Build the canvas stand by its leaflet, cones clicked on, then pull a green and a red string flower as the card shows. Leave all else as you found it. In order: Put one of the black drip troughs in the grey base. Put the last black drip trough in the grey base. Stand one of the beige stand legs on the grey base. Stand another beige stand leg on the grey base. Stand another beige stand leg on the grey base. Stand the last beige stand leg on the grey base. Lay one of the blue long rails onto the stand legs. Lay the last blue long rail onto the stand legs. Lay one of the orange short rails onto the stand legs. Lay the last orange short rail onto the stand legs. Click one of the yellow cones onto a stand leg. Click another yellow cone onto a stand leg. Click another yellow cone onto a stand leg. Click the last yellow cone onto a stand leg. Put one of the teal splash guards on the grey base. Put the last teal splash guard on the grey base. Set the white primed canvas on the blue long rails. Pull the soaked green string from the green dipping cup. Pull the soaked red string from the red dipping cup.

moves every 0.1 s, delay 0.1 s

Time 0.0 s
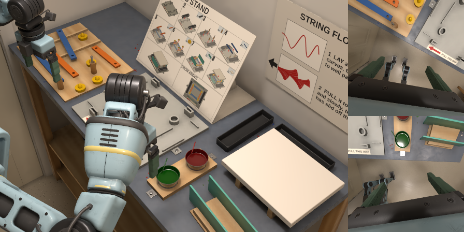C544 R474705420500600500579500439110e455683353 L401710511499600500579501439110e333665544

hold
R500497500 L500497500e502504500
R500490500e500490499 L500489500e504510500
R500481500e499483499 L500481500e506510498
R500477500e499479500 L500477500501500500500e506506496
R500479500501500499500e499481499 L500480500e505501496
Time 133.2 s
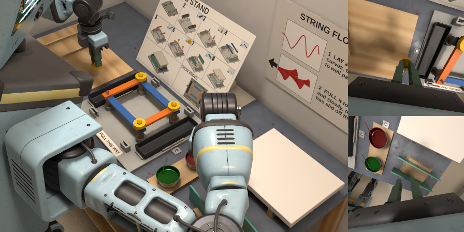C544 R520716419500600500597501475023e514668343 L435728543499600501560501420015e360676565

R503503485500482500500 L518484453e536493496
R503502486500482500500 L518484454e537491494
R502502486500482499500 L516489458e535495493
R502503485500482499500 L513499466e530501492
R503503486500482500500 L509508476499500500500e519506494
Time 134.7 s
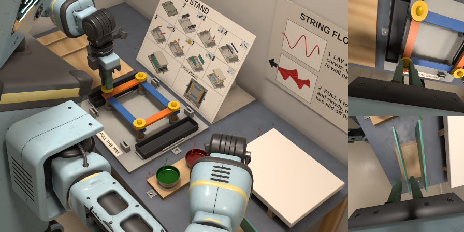C544 R523728400499600500585501553023e499666327 L446726514499600500560501420015e385677561

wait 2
L500501500
L500502500501500499500
L500504500
L499504500
L499504500
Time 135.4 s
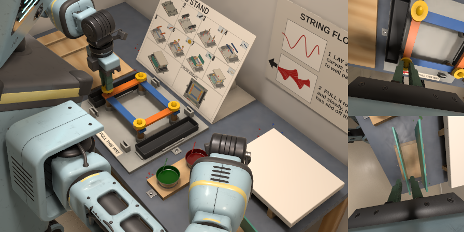C544 R523728400500600500585500552023e499666327 L446727514500600501560501420015e385677561

L500505500
L500507500
L500509500
L500507500
hold
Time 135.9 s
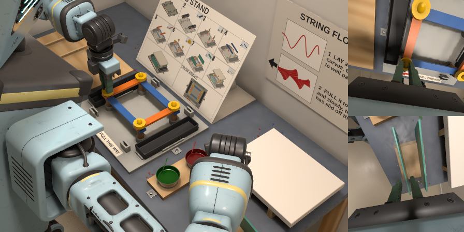C544 R523728400500600500585500552023e499666327 L446730514500600501560501420015e385679560

hold
L500506500
L500510500
L500513500
L499516500
L499519500
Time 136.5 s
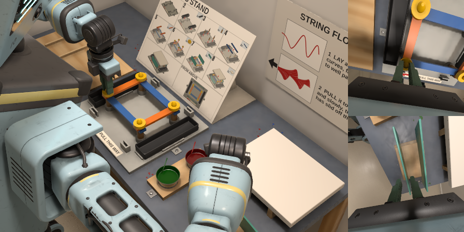C544 R523728400500600500585500552023e499666327 L446730514500600501560501420015e385679560

L499520501
L499521501
L499520501
L499515501
R501500502 L499510501
L499505500
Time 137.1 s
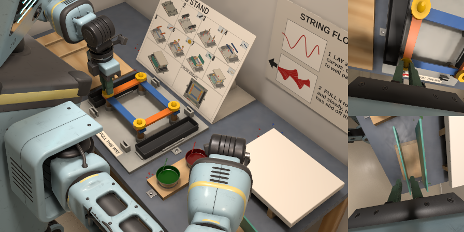C544 R523728400500600500585500552023e499666327 L446730514500600501560501420015e385680560

L500502500
L500501500
hold
hold
R499508501 L500501500500500500513
R498515502 L500499500
